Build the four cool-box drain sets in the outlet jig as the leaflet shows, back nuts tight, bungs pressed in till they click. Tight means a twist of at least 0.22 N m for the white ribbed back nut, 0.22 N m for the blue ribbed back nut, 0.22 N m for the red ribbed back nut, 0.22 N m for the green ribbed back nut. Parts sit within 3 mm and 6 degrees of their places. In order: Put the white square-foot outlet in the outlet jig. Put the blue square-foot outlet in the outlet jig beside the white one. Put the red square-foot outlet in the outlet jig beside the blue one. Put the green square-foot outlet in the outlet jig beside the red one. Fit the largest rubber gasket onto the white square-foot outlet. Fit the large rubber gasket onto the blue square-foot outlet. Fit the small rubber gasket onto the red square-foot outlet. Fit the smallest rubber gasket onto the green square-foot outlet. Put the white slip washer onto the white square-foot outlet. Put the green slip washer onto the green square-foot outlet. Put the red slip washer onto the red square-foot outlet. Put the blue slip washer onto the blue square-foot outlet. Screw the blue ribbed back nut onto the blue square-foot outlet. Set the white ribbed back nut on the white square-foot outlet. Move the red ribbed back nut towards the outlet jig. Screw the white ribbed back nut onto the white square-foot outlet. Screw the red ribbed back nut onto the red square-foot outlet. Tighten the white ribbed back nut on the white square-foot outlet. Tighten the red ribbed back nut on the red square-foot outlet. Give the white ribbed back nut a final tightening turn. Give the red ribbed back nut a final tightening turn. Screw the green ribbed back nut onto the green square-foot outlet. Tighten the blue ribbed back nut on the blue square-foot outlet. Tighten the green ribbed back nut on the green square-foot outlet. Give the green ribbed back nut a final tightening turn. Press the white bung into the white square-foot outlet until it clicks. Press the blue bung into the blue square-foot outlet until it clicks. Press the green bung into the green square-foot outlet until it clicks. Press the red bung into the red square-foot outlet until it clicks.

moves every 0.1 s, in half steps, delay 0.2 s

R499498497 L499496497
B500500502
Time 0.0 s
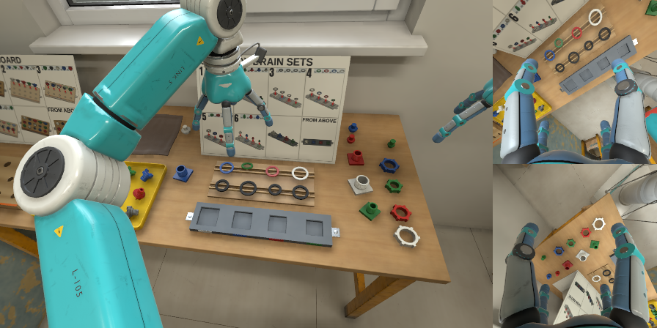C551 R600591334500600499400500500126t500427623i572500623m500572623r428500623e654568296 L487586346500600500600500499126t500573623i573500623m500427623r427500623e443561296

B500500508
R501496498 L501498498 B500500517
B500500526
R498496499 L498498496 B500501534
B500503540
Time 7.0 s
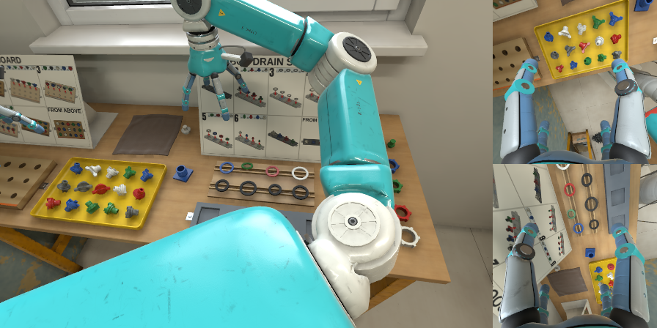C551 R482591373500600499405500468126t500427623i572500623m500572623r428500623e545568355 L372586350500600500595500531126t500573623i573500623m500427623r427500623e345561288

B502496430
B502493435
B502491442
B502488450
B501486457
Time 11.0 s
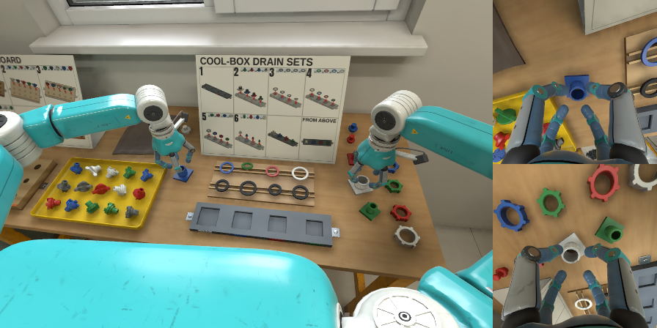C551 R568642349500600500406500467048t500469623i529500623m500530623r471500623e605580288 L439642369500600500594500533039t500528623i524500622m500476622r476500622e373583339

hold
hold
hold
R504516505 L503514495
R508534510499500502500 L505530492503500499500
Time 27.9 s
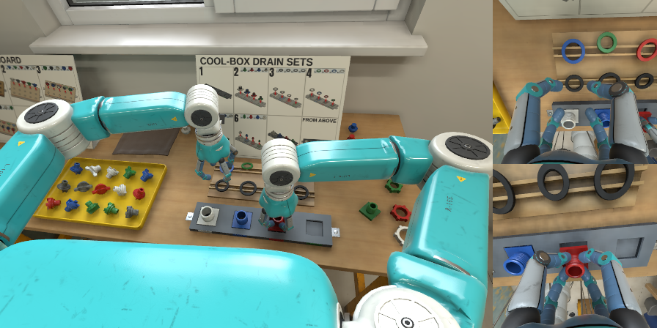C551 R508647323500600498551498414020t500484622i517500622m500517622r483500622e580592316 L472635355500600500583500556051t500532623i532500623m500467623r468500623e400581343

R499508497
R499508497t500512494i485501493r514501494
hold
R499504494
hold
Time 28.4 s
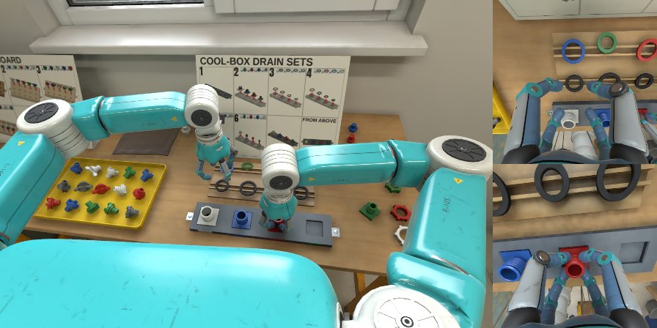C551 R508650323500600498551498414020t500483622i517500622m500516621r484500621e580593316 L472635355500600500583500556051t500532623i532500623m500467623r468500623e400581343

hold
R499486494503500499500
R499470494508502498500
R499464494518502498500
R499466494525502498500
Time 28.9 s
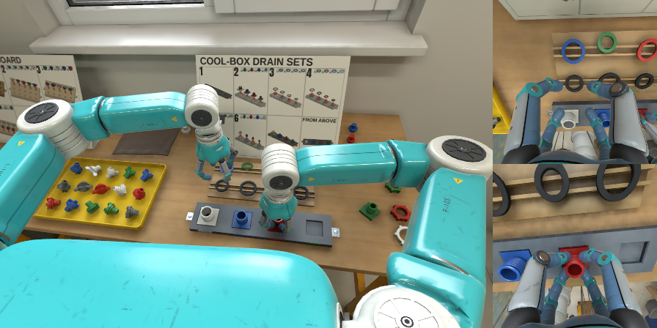C551 R508648323500600499551499414020t500483622i517500622m500516621r483500622e580591317 L472635355500600500583500556051t500532623i532500623m500467623r468500623e400581343

R501478496518502498500
hold
R500496500
hold
hold
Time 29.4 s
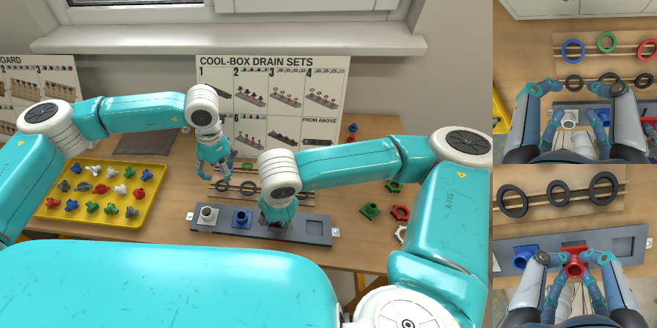C551 R508643322502599512550510414020t500483622i517500622m500516622r483500622e580589317 L472635355500600500583500556051t500532623i532500623m500467623r468500623e400581343

hold
R500514500489498502500
R501528503480496506500
R502526501485496505500
R500514500
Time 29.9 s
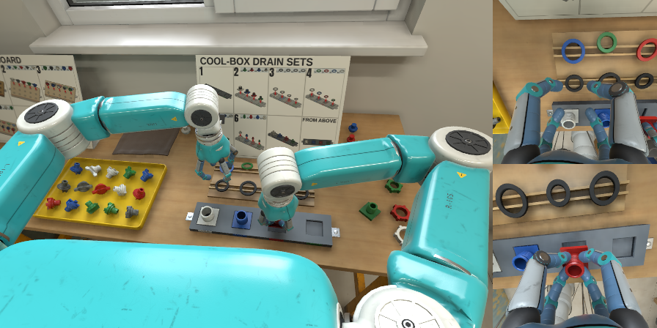C551 R508645323501600507551506414020t500483622i517500622m500516622r483500622e581591316 L472635355500600500583500556051t500532623i532500623m500467623r468500623e400581343

R499510497
R501510498
R500508500
R498506499
hold
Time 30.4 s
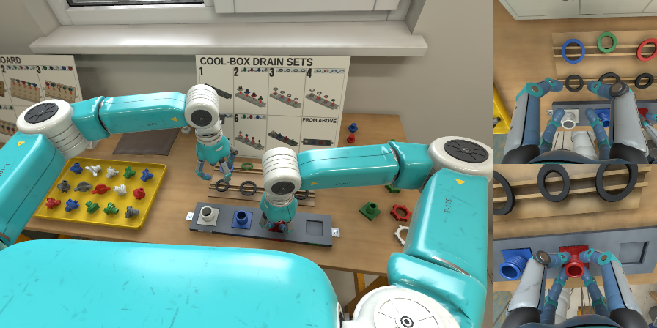C551 R508650323499600503552503414020t500483622i517500622m500516622r483500622e581593316 L472635355500600500583500556051t500532623i532500623m500467623r468500623e400581343

hold
Rt500510495i488500494m500488494r510500495 Lt500505500i505500500m500495500r495500500
R501498498498498499500t500503498i496500498m500496498r504500498
Rt500499500i501500500m500501500r499500500
R499494497t500498500i502500500m500502500r498500500
